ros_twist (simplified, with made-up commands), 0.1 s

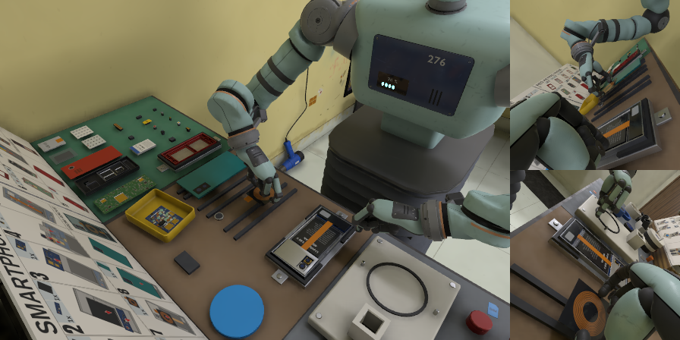R 420 -135 44, -1 -1 -100, 20 98 -1, 30, tips 13 11 91, 13 69 92, 6 38 53. L 373 68 55, 13 -42 -90, -38 82 -44, 0, tips 18 -37 67, 14 -40 104, 5 -37 62. Base. Camera 804 197 537, -56 -52 -64, -69 73 1

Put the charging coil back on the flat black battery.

right_twist: {linear: {x: 0.005, y: 0.236, z: -0.003}, angular: {x: 0.00, y: 0.00, z: 0.00}}
right_gripper: {position: 0.014}
right_thumb: {thumb_x: 0.000, thumb_y: 0.000, thumb_z: 0.000}
right_index: {index_x: 0.000, index_y: 0.000, index_z: 0.000}
right_middle: {middle_x: 0.000, middle_y: 0.000, middle_z: 0.000}
left_twist: {linear: {x: 0.000, y: 0.000, z: 0.000}, angular: {x: 0.00, y: 0.00, z: 0.00}}
left_gripper: {position: 0.000}
left_thumb: {thumb_x: 0.000, thumb_y: 0.000, thumb_z: 0.000}
left_index: {index_x: 0.000, index_y: 0.000, index_z: 0.000}
left_middle: {middle_x: 0.000, middle_y: 0.000, middle_z: 0.000}
cmd_vel: {linear: {x: 0.000, y: 0.000}, angular: {z: 0.00}}
